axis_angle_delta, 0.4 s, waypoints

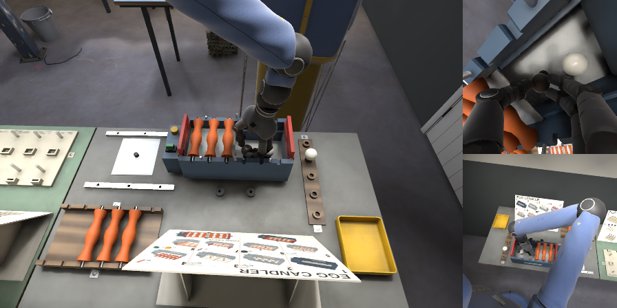R 542 -14 885, 5 -22 -97, 39 90 -18, 26, tips 0 -25 176, 15 24 178, -15 23 178. Base. Camera 1013 112 1570, -52 -20 -83, -34 94 -2

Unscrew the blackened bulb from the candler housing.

position: 0.0 0.3 0.6; rotation: -0.15 0.20 0.97 36.3; gripper: 0.3; thumb: 0.0 1.2 -0.4; index: 0.0 -0.9 -0.3; middle: 0.0 -0.8 -0.2
base: 0.0 0.0 0.0
